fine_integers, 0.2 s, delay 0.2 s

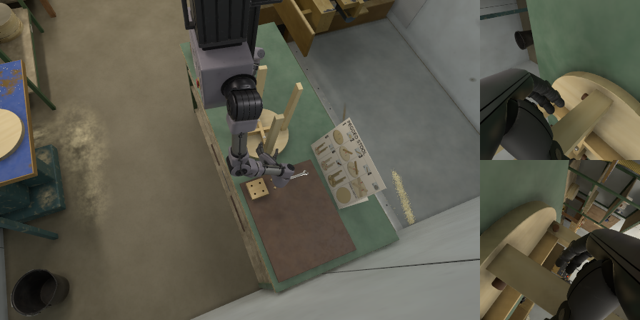R 254 -122 981, 50 84 -22, -87 48 -13, 74, tips 15 3 125, 25 91 126, 5 92 125, -15 92 122, -37 91 108. L 269 238 1018, 33 -82 -47, 89 10 45, 74, tips 15 -2 125, 25 -91 126, 5 -92 125, -15 -92 122, -37 -91 108. Base. Camera -147 -738 2409, 14 38 -92, 97 -24 5
25352,-12213,98055,-10095,15350,6404,7376,1501,277,12451,2456,9147,12560,500,9158,12517,-1480,9183,12176,-3724,9068,10827,26891,23792,101832,15766,13611,-3986,7393,1514,-231,12458,2451,-9095,12567,500,-9154,12546,-1481,-9188,12179,-3740,-9141,10823,0,0,0

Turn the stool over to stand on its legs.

25261,-12264,97945,-10176,15371,6393,7442,1507,246,12449,2453,9205,12538,500,9139,12516,-1523,9159,12178,-3692,9079,10825,25765,21349,97055,14270,15461,-5202,7411,1579,-235,12429,2461,-9096,12565,500,-9058,12546,-1524,-9167,12180,-3686,-9152,10836,-15,3,1
